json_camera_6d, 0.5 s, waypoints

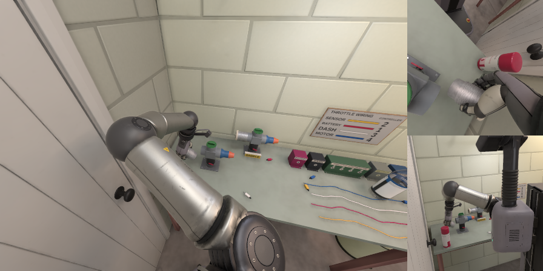R -77 80 703, 8 30 95, -48 85 -22, 42, tips 14 13 105, 17 67 105, 4 67 106, -10 66 102. Base. Head -57 41. Camera 642, 0 -75 -66
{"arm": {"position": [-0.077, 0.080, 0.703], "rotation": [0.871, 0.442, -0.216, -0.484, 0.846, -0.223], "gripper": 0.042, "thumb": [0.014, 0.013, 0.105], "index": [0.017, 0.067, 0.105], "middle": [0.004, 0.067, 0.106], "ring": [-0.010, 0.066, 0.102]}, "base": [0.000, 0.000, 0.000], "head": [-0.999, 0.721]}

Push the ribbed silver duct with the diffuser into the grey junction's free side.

{"arm": {"position": [-0.076, 0.065, 0.735], "rotation": [0.772, 0.155, -0.616, -0.162, 0.986, 0.045], "gripper": 0.027, "thumb": [0.015, 0.050, 0.092], "index": [0.017, 0.045, 0.100], "middle": [0.004, 0.053, 0.102], "ring": [-0.010, 0.060, 0.102]}, "base": [0.000, 0.000, 0.000], "head": [-0.999, 0.721]}
